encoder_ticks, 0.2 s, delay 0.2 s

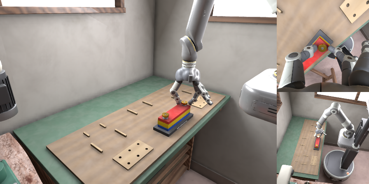R joints -11 33 -17 130 21 23 101, 454 -33 102, 0 0 -100, -71 -70 0, 35, tips 0 -31 176, 30 121 160, 0 28 178, -30 115 165. Torso joints 825. Base. Camera -1 708 516, 67 -62 -40, -68 -73 0
1923,2420,1855,3533,2287,2311,3193,35,0,-31,176,30,121,160,0,28,178,-30,115,165,825,0,0,2048

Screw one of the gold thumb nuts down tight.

2049,2408,1989,3531,2096,2287,2796,35,0,-31,176,30,124,157,0,27,178,-30,124,158,825,0,0,2048
